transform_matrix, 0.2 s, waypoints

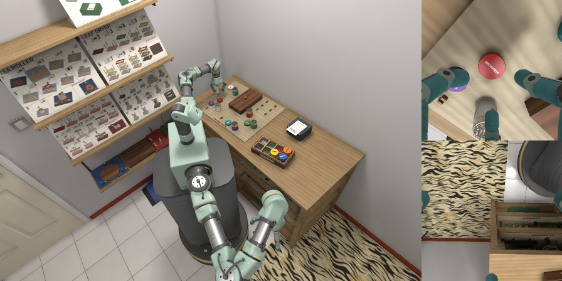R 299 -398 260, 0 0 -100, 0 100 0, 142, tips 0 -82 147, 71 41 147, -71 41 147. L 262 754 103, 0 0 -100, 94 33 0, 58, tips 0 37 147, 32 -18 147, -32 -18 146. Base. Camera 134 -742 1306, -1 65 -76, 98 -16 -14
right matrix: -1.000 -0.001 -0.002 0.299 -0.001 1.000 0.000 -0.398 0.002 0.000 -1.000 0.260; gripper: 0.142; thumb: 0.000 -0.082 0.147; index: 0.071 0.041 0.147; middle: -0.071 0.041 0.147
left matrix: -0.328 0.945 -0.003 0.262 0.945 0.328 -0.001 0.754 0.000 -0.003 -1.000 0.103; gripper: 0.058; thumb: 0.000 0.037 0.147; index: 0.032 -0.018 0.147; middle: -0.032 -0.018 0.146
base: 0.000 0.000 0.000

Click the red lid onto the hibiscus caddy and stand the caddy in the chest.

right matrix: -1.000 0.000 -0.002 0.298 0.000 1.000 0.000 -0.398 0.002 0.000 -1.000 0.260
left matrix: -0.328 0.945 -0.003 0.261 0.945 0.328 0.005 0.757 0.006 -0.001 -1.000 0.100; middle: -0.033 -0.019 0.146
